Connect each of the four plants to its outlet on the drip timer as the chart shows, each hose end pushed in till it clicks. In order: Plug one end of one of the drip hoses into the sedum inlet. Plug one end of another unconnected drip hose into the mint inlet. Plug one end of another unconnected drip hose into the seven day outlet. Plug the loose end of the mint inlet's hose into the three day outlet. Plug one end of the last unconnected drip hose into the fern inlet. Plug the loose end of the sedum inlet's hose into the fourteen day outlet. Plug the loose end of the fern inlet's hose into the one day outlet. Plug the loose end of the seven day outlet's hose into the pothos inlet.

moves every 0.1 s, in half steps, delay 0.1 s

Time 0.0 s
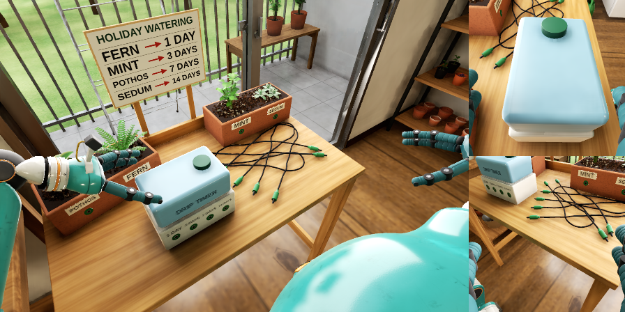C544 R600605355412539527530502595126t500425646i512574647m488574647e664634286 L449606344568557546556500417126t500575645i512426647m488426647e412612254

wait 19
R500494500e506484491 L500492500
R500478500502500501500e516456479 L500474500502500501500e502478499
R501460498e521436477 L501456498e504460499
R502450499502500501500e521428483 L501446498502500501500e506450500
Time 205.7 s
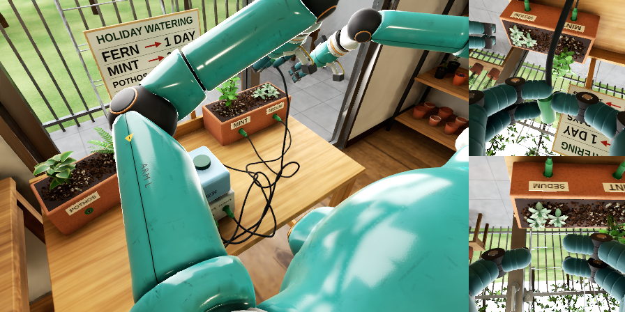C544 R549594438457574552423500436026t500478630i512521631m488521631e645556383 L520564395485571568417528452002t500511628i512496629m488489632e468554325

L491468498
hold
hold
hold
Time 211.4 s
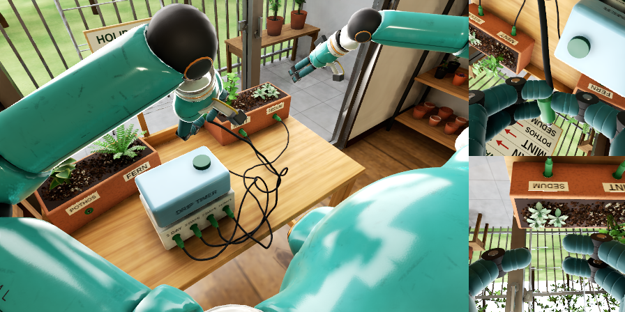C544 R549594438457574552423500436026t500478630i512521631m488521631e645556383 L484575350496583556442544431002t500511628i512497629m488489632e427557284

L455556429485486481500
L457560431485486484500
L457562433486486485500e487530399
L459566438486484488500
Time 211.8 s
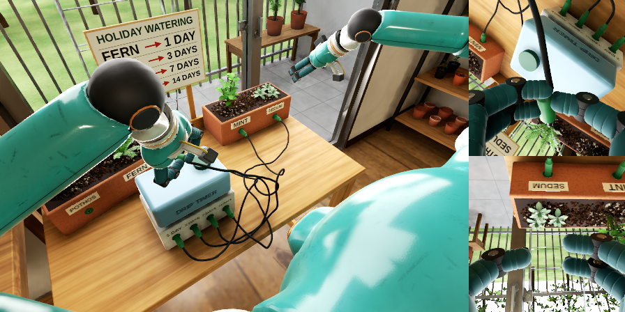C544 R549594438457574552423500436026t500478630i512521631m488521631e645556383 L475587333503588547456543421002t500511628i512497629m488489632e420564262

L456568441487484491500
L455570445490484494500
L453572451491486495500
L449574455490486496500
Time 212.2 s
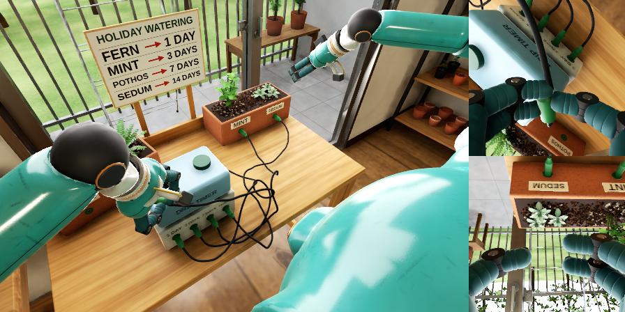C544 R549593438457574552423500436026t500478630i512521631m488521631e645556383 L466602320505592539469539413002t500511628i512497629m488489632e421567238

L446574461490486499500t500486492m500517491
L445572465492488501500t500486491
L454562471493490502500t500485490m500518490
L464548477496492502500t500486492i500508495m500517491
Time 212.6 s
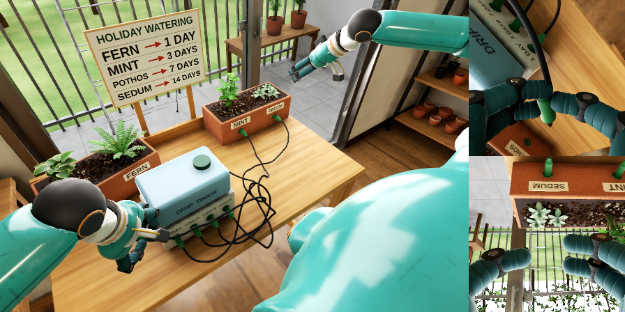C544 R549594438457574552423500436026t500478630i512521631m488521631e645556383 L455618310503594533479533408002t500511629i512497629m488489632e425562222

L479528487t500487492i500507495m500516491
L493508496499498502500t500486492i500508495m500517491
Lt500489493i500505496m500514492
Lt500488493i500506496m500515492
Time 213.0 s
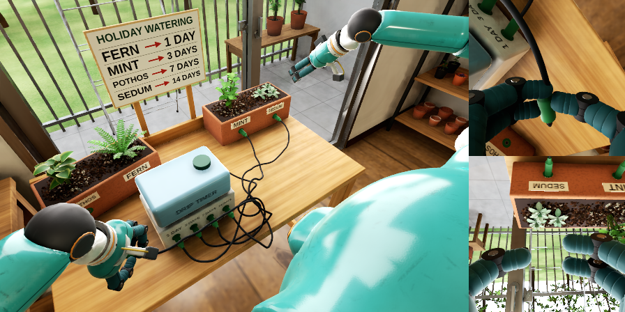C544 R549593438457574552423500436026t500478630i512521631m488521631e645556383 L450625307501595531482531407002t500511629i512497629m488489632e427559218

L500500500t500489493
Lt500488493
Lt500489494i500506496
hold
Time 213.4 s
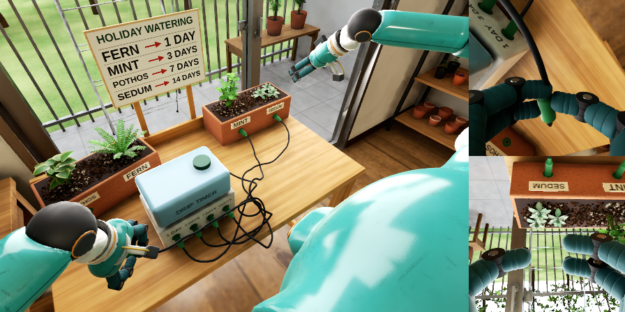C544 R549593438457574552423500436026t500478630i512521631m488521631e645556383 L450625307500595531482530406002t500511629i512496629m488489632e426560219

hold
hold
Lt500488493
hold
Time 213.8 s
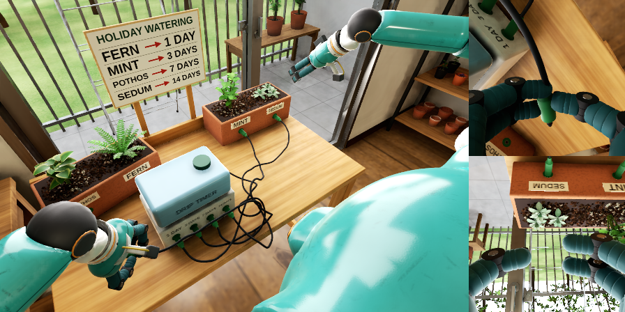C544 R549594438457574552423500436026t500478630i512521631m488521631e645556383 L450625307500595531482530406002t500512629i512496629m488489632e426560219

hold
hold
hold
hold
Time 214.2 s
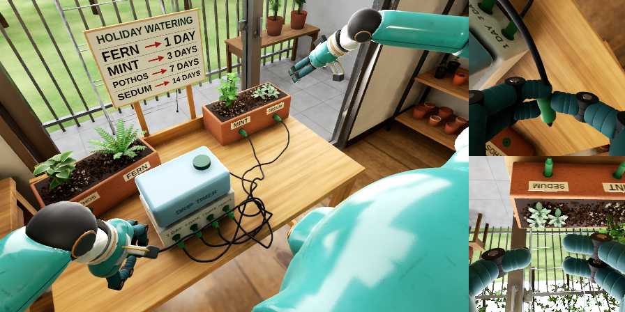C544 R549594438457574552423500436026t500478630i512521631m488521631e645556383 L450625307500595531482530406002t500511629i512496630m488489632e426560219

Li500507495
hold
Lt500489493i500506495
Li500506496
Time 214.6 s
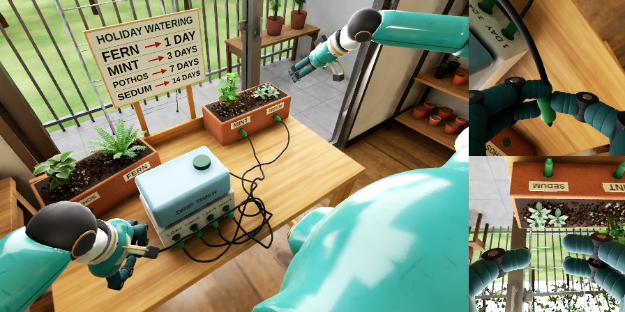C544 R549594438457574552423500436026t500478630i512521631m488521631e645556383 L450625307500595531482530406002t500512629i512496630m488489632e426560219

hold
hold
hold
hold
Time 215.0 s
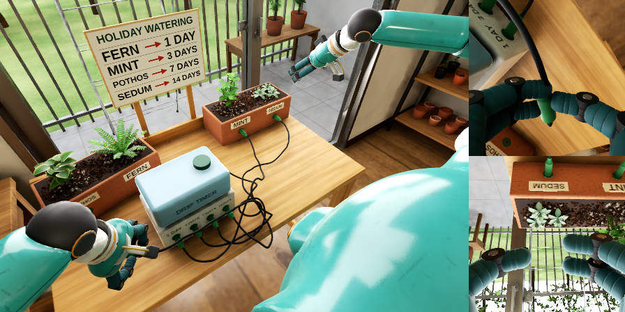C544 R549594438457574552423500436026t500478630i512521631m488521631e645556383 L450625307500595531482530406002t500512629i512496630m488489632e426560219

hold
hold
hold
hold
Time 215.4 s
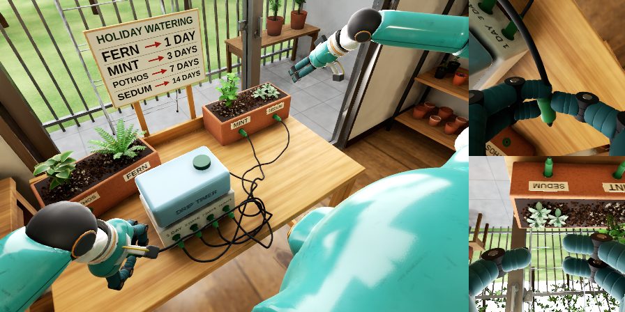C544 R549594438457574552423500436026t500478630i512521631m488521631e645556383 L450625307500595531482530406002t500512629i512496630m488489632e426560219

hold
hold
hold
hold
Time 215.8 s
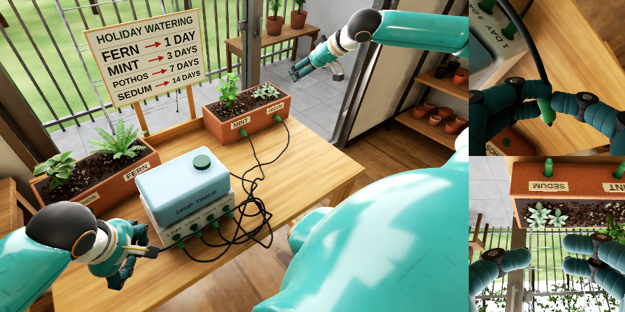C544 R549594438457574552423500436026t500478630i512521631m488521631e645556383 L450625307500595531482530406002t500512629i512496630m488489632e426560219

hold
hold
hold
hold
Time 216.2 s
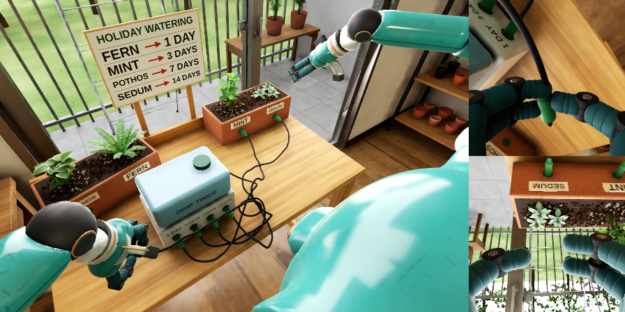C544 R549594438457574552423500436026t500478630i512521631m488521631e645556383 L450625307500595531482530406002t500512629i512496630m488489632e426560219

hold
hold
hold
hold
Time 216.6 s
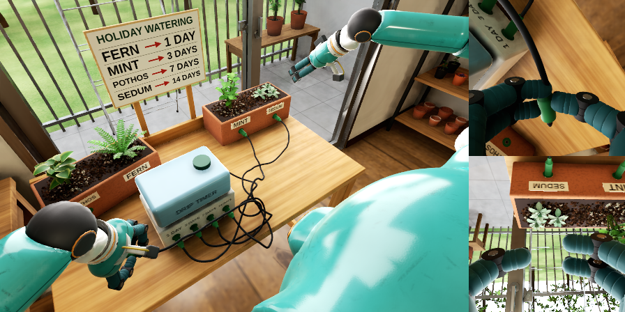C544 R549594438457574552423500436026t500478630i512521631m488521631e645556383 L450625307500595531482530406002t500512629i512496630m488489632e426560219

hold
hold
hold
L489508506503504500500
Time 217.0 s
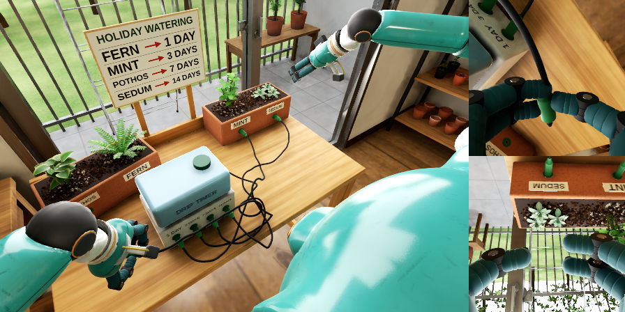C544 R549594438457574552423500436026t500478630i512521631m488521631e645556383 L450625307500595531482530406002t500512629i512496630m488489632e426560219

L475516513504508498500
L464524519507512498500
L458526524507516498500
L455526527507518498500t500488493i500507495
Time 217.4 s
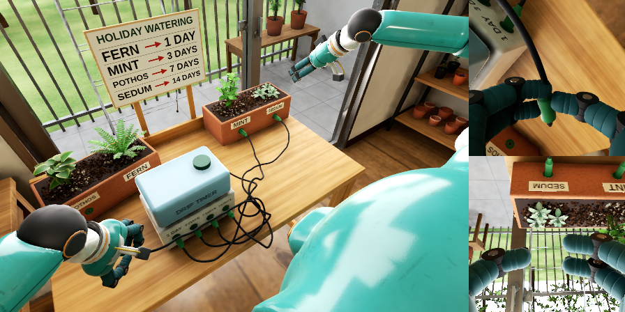C544 R549594438457574552423500436026t500478630i512521631m488521631e645556383 L445628310503594534477533409002t500512629i512496630m488489632e426562218

L454524529507518498500
L452522530506518500500t500489493
L455518530506520500500t500488493
L462516528506518500500t500486492i500508494m500516491
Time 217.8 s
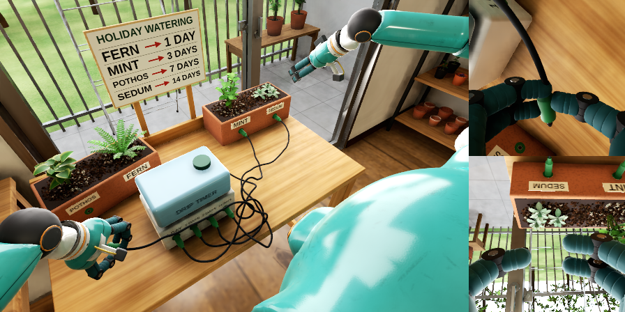C544 R549593438457574552423500436026t500478630i512521631m488521631e645556383 L435634316509592537466538414002t500512629i512496630m488489632e425570220

L470512522506514500500t500485490i500509493m500518490
L484506512t500486491i500509494m500517491
Lt500489494i500506496m500515493
hold
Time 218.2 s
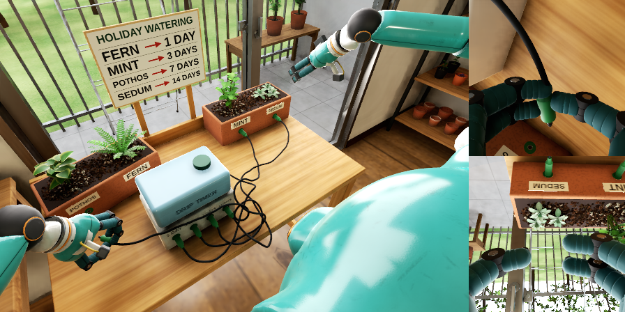C544 R549594438457574552423500436026t500478630i512521631m488521631e645556383 L429636320514591539457541420002t500511629i512496629m488488632e425577223

Lm500515492
hold
hold
hold
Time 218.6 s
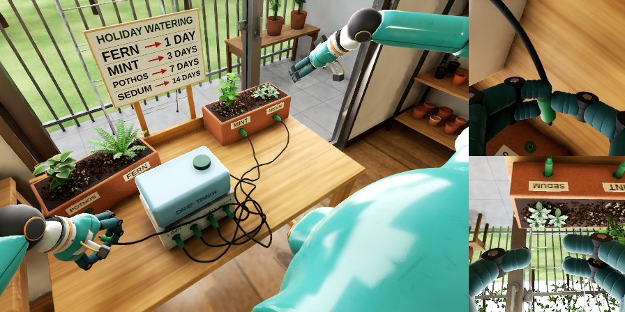C544 R549593438457574552423500436026t500478630i512521631m488521631e645556383 L429636320514591539457541419002t500512629i512496630m488488633e425577223

hold
hold
hold
hold
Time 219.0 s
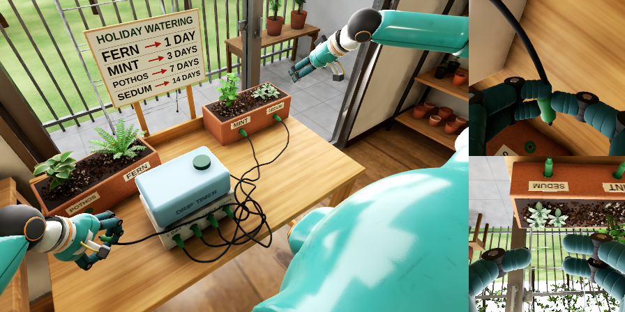C544 R549594438457574552423500436026t500478630i512521631m488521631e645556383 L429636320514591539457541419003t500512629i512496630m488488633e425577223

hold
hold
hold
Lt500488493
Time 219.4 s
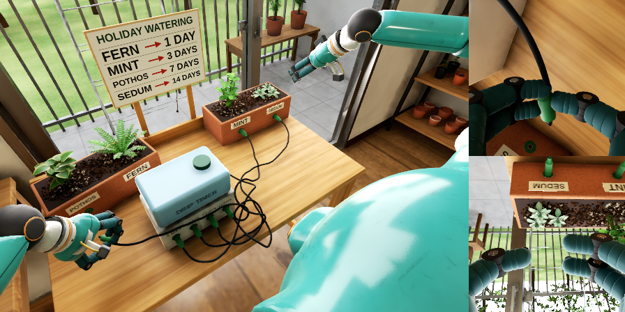C544 R549594438457574552423500436026t500478630i512521631m488521631e645556383 L429636320514591539457541419003t500512629i512496630m488488633e425577223

hold
hold
hold
hold
